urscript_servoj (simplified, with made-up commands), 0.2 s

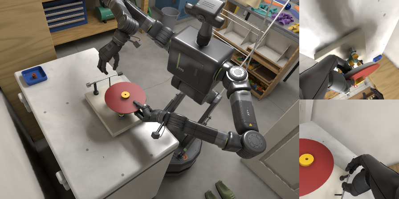R joints 148 56 -114 124 -92 83 -105, 431 -234 1078, 0 -1 -100, 98 -19 0, 31, tips 15 24 125, 24 69 125, 6 70 126, -10 40 66, -22 39 59. L joints 82 44 -80 111 118 -34 139, 450 -44 1003, 4 -97 24, -1 24 97, 10, tips 15 -35 124, 23 -60 125, 5 -60 125, -10 -43 56, -22 -41 51. Torso joints 224. Base. Camera 914 362 1756, -54 -38 -75, -67 74 10
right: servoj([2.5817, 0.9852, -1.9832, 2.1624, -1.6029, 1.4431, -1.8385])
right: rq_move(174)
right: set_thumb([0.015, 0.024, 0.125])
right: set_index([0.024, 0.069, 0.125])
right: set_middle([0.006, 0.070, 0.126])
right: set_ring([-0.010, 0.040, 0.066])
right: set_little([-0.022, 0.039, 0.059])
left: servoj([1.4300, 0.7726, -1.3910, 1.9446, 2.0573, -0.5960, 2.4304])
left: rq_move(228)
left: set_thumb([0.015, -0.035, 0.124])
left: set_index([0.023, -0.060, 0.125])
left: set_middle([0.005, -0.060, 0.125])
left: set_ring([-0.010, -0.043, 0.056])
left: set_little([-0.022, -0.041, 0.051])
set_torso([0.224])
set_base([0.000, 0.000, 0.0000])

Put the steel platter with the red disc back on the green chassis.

right: servoj([2.5816, 0.9855, -1.9833, 2.1638, -1.6030, 1.4427, -1.8373])
right: rq_move(173)
right: set_ring([-0.010, 0.041, 0.066])
right: set_little([-0.021, 0.039, 0.059])
left: servoj([1.4579, 0.7021, -1.4376, 1.9480, 1.9806, -0.5247, 2.5232])
left: rq_move(255)
left: set_thumb([0.022, -0.081, 0.096])
left: set_index([0.018, -0.029, 0.109])
left: set_middle([0.005, -0.035, 0.110])
left: set_ring([-0.010, -0.044, 0.056])
left: set_little([-0.021, -0.041, 0.052])
